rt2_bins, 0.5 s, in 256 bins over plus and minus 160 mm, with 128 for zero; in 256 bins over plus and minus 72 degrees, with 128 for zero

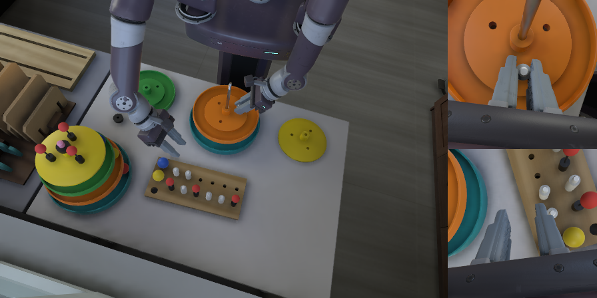R 488 -160 120, 12 56 -82, 98 -22 -1, 32. L 297 4 104, 4 -58 -82, -100 -7 0, 16. Base. Camera 837 -24 887, -44 0 -90, -16 98 8

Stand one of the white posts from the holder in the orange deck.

0 128 128 128 128 128 128 167 128 128 128 128 128 128 170 128 128 128
